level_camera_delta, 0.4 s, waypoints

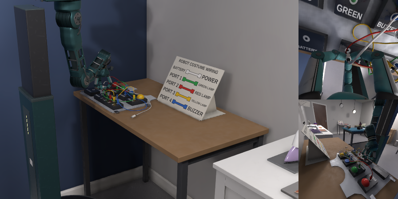R -288 760 2375, 1 100 1, 38 0 -93, 6, tips 0 -14 137, 12 7 137, -6 3 133. Base. Camera 825, 0 33 94, 100 0 0

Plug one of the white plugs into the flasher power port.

R497504499499497500494t500506496i491495493m501500499 B500500500
